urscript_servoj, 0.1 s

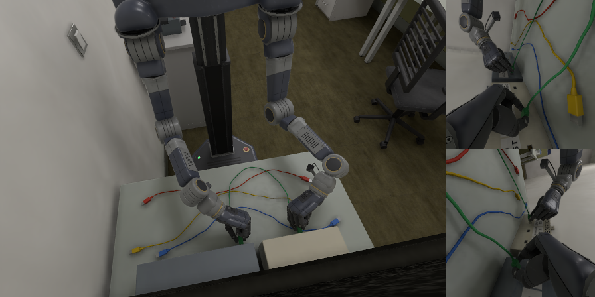R joints 1 29 -17 66 45 -51 -99, 624 -15 57, 66 3 -75, 1 100 5, 5, tips 16 30 124, 18 54 125, 6 45 63, -10 43 56, -22 42 51. L joints 7 29 11 65 48 -72 -126, 625 183 59, 67 -4 -74, 0 100 -6, 2, tips 17 -35 124, 17 -60 125, 6 -45 63, -10 -43 56, -22 -42 51. Torso joints 626. Base. Camera 739 -53 812, -53 4 -84, 17 98 -6
servoj([0.0114, 0.5106, -0.3053, 1.1561, 0.7896, -0.8822, -1.7357]) # right
rq_move(243) # right
set_thumb([0.016, 0.030, 0.124]) # right
set_index([0.018, 0.054, 0.125]) # right
set_middle([0.006, 0.045, 0.063]) # right
set_ring([-0.010, 0.043, 0.056]) # right
set_little([-0.022, 0.042, 0.051]) # right
servoj([0.1151, 0.5099, 0.1833, 1.1383, 0.8341, -1.2627, -2.2064]) # left
rq_move(250) # left
set_thumb([0.017, -0.035, 0.124]) # left
set_index([0.017, -0.060, 0.125]) # left
set_middle([0.006, -0.045, 0.063]) # left
set_ring([-0.010, -0.043, 0.056]) # left
set_little([-0.022, -0.042, 0.051]) # left
set_torso([0.626])
set_base([0.000, 0.000, 0.0000])

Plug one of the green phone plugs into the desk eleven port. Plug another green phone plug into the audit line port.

servoj([0.0109, 0.5196, -0.3039, 1.1402, 0.7967, -0.8775, -1.7438]) # right
rq_move(255) # right
set_thumb([0.017, 0.047, 0.119]) # right
set_index([0.019, 0.039, 0.119]) # right
set_ring([-0.010, 0.044, 0.056]) # right
set_little([-0.021, 0.041, 0.051]) # right
servoj([0.1155, 0.5224, 0.1828, 1.1203, 0.8334, -1.2562, -2.2100]) # left
rq_move(255) # left
set_thumb([0.018, -0.049, 0.119]) # left
set_index([0.019, -0.045, 0.120]) # left
set_little([-0.022, -0.042, 0.050]) # left
